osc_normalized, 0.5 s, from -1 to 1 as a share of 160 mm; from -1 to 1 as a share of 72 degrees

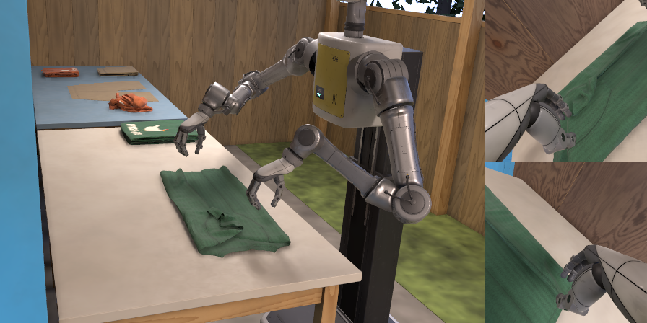R 516 -281 107, 0 0 -100, 98 22 0, 32, tips 15 27 134, 25 75 135, 6 77 135, -11 77 131. L 426 233 105, 0 -1 -100, -98 21 0, 32, tips 15 -27 134, 25 -74 135, 7 -76 135, -11 -76 132. Base. Camera 1047 1655 749, -34 -89 -32, -94 34 5

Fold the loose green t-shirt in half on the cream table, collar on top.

[0.124, 0.411, 0.058, -0.002, 0.002, 0.069, 0.36, 0.003, 0.006, -0.001, -0.002, -0.007, 0.005, 0.000, -0.012, 0.006, 0.000, 0.000, 0.000, -0.004, 0.062, 0.013, 0.002, -0.005, -0.077, 0.36, 0.003, -0.006, -0.001, -0.002, 0.001, -0.001, 0.000, 0.005, -0.001, 0.000, 0.000, 0.000, 0.000, 0.000, 0.000]
